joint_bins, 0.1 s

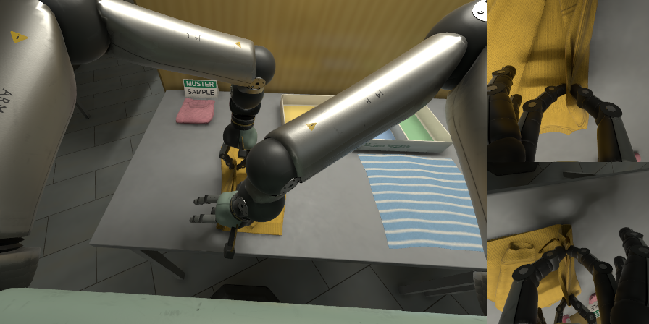R joints 107 9 -108 136 -58 -21 125, 341 63 52, 23 34 -91, 1 94 35, 0, tips 0 -12 145, 23 77 145, 0 5 148, -23 78 145. L joints 113 4 -121 88 -71 32 80, 501 46 63, -17 13 -98, 0 99 13, 0, tips 0 12 146, 23 -78 145, 0 -6 148, -23 -77 145. Torso joints 659. Base. Head 3 52. Camera 130 4 559, 61 3 -79, 5 -100 0

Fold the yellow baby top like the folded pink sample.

126 132 127 129 131 125 124 1 128 128 128 128 128 128 128 128 128 128 128 128 127 129 129 129 130 127 128 0 128 128 128 128 128 128 128 128 128 128 128 128 128 128 128 128 128 128
